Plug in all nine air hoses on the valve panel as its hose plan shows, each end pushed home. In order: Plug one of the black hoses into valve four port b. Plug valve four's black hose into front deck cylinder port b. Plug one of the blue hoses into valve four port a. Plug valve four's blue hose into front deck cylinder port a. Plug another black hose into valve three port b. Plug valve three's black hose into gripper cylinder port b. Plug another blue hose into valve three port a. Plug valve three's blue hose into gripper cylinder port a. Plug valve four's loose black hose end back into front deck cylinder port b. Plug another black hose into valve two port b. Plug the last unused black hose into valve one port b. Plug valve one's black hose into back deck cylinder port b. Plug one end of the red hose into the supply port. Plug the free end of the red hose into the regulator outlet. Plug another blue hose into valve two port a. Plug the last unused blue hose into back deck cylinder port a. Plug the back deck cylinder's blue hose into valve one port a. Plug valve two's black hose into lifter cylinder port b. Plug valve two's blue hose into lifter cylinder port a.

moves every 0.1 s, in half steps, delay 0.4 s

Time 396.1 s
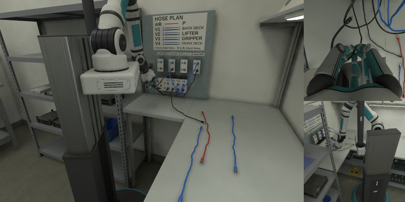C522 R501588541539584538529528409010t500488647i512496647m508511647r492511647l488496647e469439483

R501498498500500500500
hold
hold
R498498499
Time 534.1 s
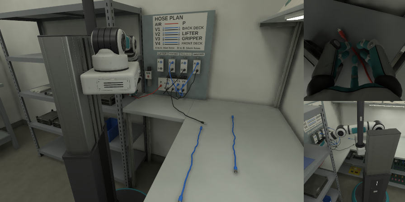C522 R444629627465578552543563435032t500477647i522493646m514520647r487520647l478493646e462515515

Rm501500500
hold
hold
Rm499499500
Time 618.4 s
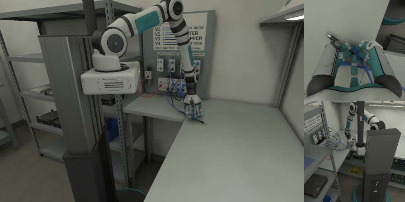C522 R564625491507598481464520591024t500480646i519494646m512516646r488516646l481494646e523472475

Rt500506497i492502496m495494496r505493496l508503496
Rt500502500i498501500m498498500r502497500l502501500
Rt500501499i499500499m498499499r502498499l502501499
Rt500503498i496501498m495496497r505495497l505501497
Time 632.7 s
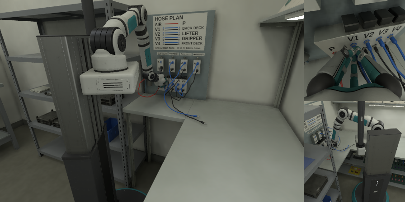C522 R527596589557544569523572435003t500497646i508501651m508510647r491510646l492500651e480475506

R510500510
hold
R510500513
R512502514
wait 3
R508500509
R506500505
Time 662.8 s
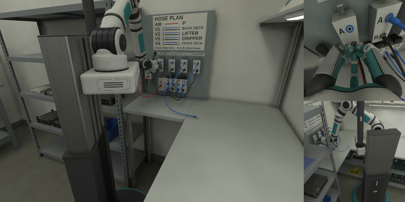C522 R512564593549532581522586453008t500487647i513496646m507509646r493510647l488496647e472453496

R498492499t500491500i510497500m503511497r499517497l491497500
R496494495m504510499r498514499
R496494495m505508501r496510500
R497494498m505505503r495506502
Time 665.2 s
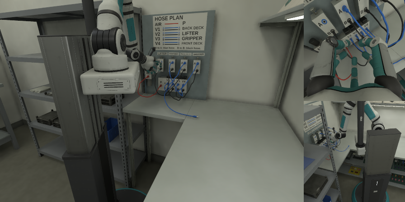C522 R508558550563552558485581444045t500470647i529491646m518525646r482524646l471491646e463432474

R533530442498536513500
R534532451498536513500
R535534456499534512500
R535536459500534510500
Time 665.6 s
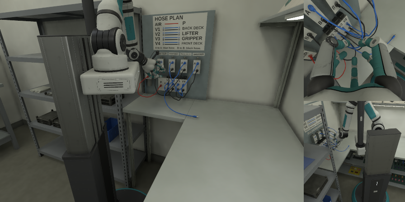C522 R513563536568560542464577448045t500470647i529491646m518525646r482524646l471491646e464431472

R539536464502536511500
R540536470503536510500
R542538474503536510500
R543540475504534508500
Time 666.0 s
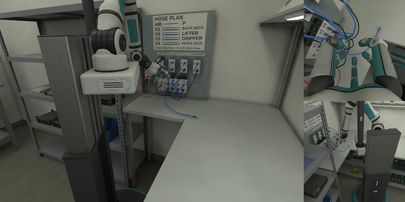C522 R522572524571568520442572461045t500470647i529491646m518525646r482524646l471491646e469434476

R542540477504534508500
R544540478507534508500t500502500i499500500m500499500l501500500
R543540479507534508500t500501500i500500501
R543540479507534508500t500504498i495502498m497495498r503496498l505502498
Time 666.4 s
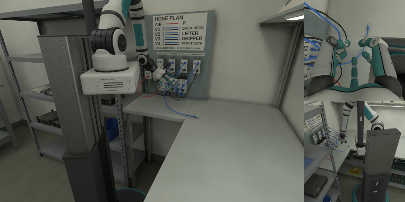C522 R532581518569573503429568481045t500470647i529491646m518525646r482524646l471491646e477440482

R543540479508534506500t500501500i499500500m500499500r500500501l501500500
R541538478509534504500t500499500l499500500
R536532482508528503500t500502499i497501499m498498499r501498499l502501499
R528524486508522503500t500500501i500500501m500500501r500499500l500500501
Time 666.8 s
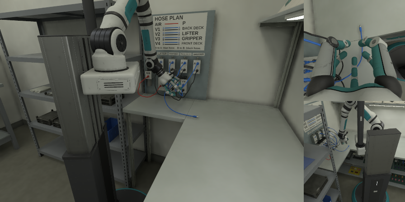C522 R542591513563577489423563504042t500471646i528491646m517524646r483524646l473491646e486448486

R517516488505516504500t500501500i499500500m499499500r501498499l501500500
R509508492503510502500t500502499i496502498m497496498r503495498l504501498
R505504496t500501500i500500501m499500500r500500501l500500501
R502500497501502498500i499501500m499499500r501500500l501501500
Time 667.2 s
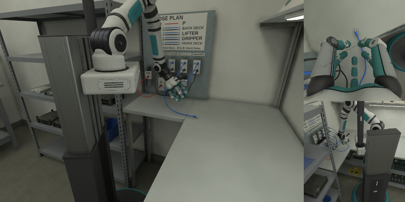C522 R549598510557580480424560523039t500472645i526491646m516522646r483523646l474491645e492453488

Rt500503499i496501499m498497499r502498499l504502499
Rt500499501i501500501m501501501r499501501l499500501
Rr499501501
Ri503499501
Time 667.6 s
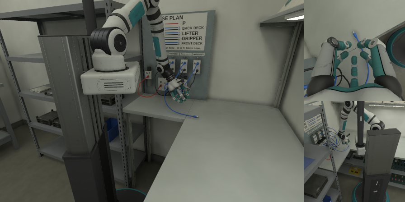C522 R552600509555581479425559529035t500474646i525492646m515521645r485521646l475492646e496456488

hold
hold
R497498498
hold
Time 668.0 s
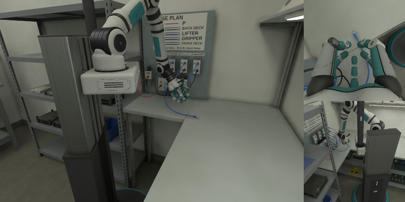C522 R552600509555581478425559530038t500473647i526492646m516522646r484522646l474492647e496456488

R497498498
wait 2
R509512494500500503500t500502500i499500500m499499500r501499500l502501500
R520526490t500503499i498501499m498498499r501498499l504501499
R532540484500500503500t500506497i493502497m496494497r504494497l508502496
R542552481502500504500t500501500i498500500m499499500r501499500l501500500
R545560476502498507500t500502499i498501499m499498499r502498499l503501499
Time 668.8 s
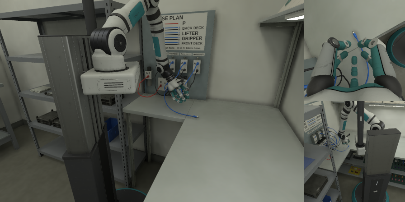C522 R552601508554581478424558530037t500473647i526492646m516522647r484522646l474492647e497456488

R548562476504498505500t500504499i495502498m497496498r503496498l506502498
R537554480t500499501i501500501m501501501r499501501l499500501
R525542486503500502500l496499502
R513530492
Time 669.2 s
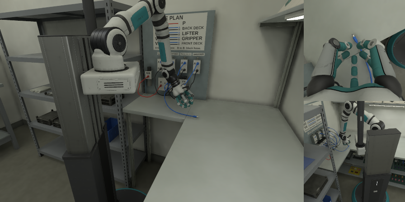C522 R561613505551583479422555530030t500476646i522493645m513519645r486519645l479493646e506466488

R505522496l497499501
R500516497
R500508497t500502500i499500501m500499501r500500501l502501500
R497504498t500502499i498500499m499498499r501499499l503501498
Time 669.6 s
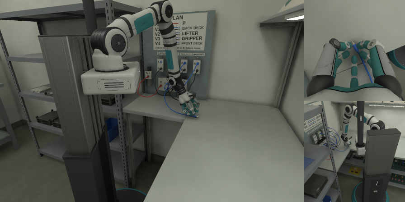C522 R568624502549585481421553531031t500476647i522493646m514519646r486519646l478493647e513475488

R496504499t500505498i493502497m496494497r504494497l508502497
R496504499t500506497i491503496m494493496r505493496l509503496
R493504500t500504498i495502498m497496498r503496498l505502498
Rt500503499i496501499m497497499r503497499l504501499
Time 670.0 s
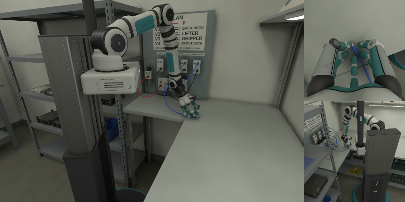C522 R568626502549585481421553531030t500477646i522493647m514518646r486519646l478493646e514477488

R496500499t500502500i498501499m498498499l502501499
R496498499t500497502i503499503m502503503r498504503l497499503
Rt500500502i502500503m500501503r500502503l498499503
Rt500501502i501500503r500501503l499500503
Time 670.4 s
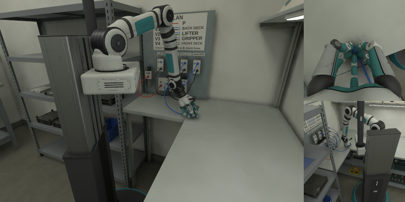C522 R567628502549585481421553531018t500482644i515495643m510513643r490513643l485495643e513478489

Ri498501501m499499502r501500502l502501501
Rt500504500i496501500m498498501r502499501l504501500
Rt500504500i496501500r502498501
Rt500503499i496501498m497498498r502498499l504501498
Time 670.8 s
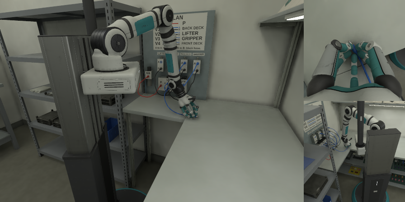C522 R567627502549585481421553531018t500481646i517495646m510513645r490513645l484495646e513478489

Rt500505497i492503495m494494495r506494496l508503495
Rt500506497i491503495m493493495r506494495l509503495
hold
R498496499l506502497
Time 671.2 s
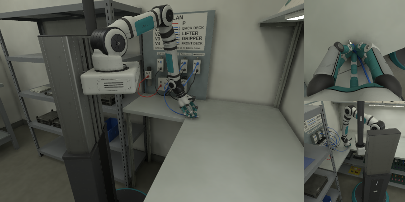C522 R567627502549585481421553531012t500486646i514496647m509510646r490511646l487496646e513478489

R496492499t500497502i503499502m500503501r500503502l496499502
R496488499t500501500i499501500m497499499r503499499l501501500
R493478500t500499501i502500502m500502501r501502501l498500502
R492468501t500501500i499501500m498499499r502499499l501500500
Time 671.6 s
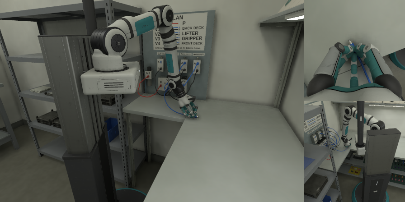C522 R567628502549585481421553531008t500489645i510496645m508509645r491509645l490497644e513478489

R490462500t500504498i495502497m495495496r505495497l505501497
R490460500t500500501i501500500m497500500r502499500l499500500
R489460502t500499500i501500500
R489462502r502500500
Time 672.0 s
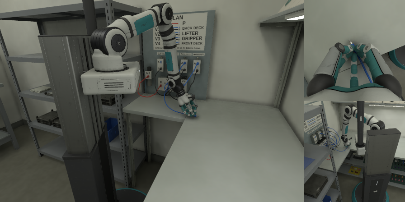C522 R566624503549585481421553531012t500487646i512496646m510511647r491511646l488496646e512476489

R493470500l500500501
R496482499m496499499r503498499
Rr504498499
R498496499
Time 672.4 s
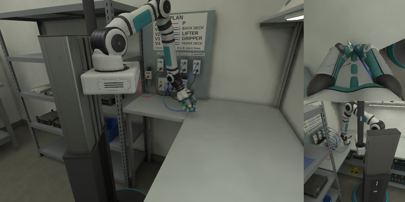C522 R564615503549585481421553531012t500487646i512496646m509511647r491512647l488496646e508467487

Rm496499498
Rm495499498r504498498
hold
Rm495499498r505498498
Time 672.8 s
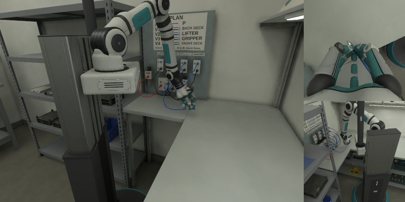C522 R563613504549585481421553531012t500487646i512496646m509511648r491511648l488496647e508465486

hold
Rm494499497r505497497
hold
Rt500501500
